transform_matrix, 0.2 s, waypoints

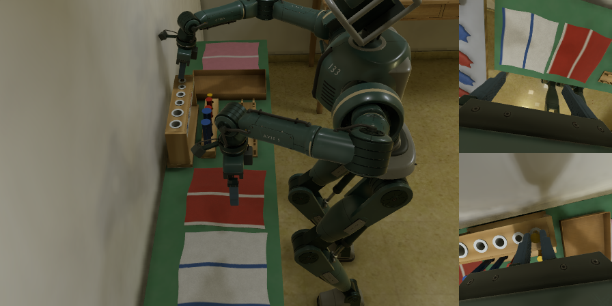R 608 -274 193, 22 0 -98, 1 -100 0, 18. L 394 367 301, 0 0 -100, 0 -100 0, 110. Base. Camera 346 1184 1195, 5 -72 -69, -100 -3 -4
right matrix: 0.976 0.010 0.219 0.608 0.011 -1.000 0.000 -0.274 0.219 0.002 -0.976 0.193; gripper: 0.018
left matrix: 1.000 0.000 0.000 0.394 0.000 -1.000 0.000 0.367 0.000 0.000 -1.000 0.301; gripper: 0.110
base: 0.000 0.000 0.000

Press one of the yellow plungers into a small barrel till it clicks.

right matrix: 0.976 0.010 0.219 0.608 0.010 -1.000 0.000 -0.274 0.219 0.002 -0.976 0.187; gripper: 0.010
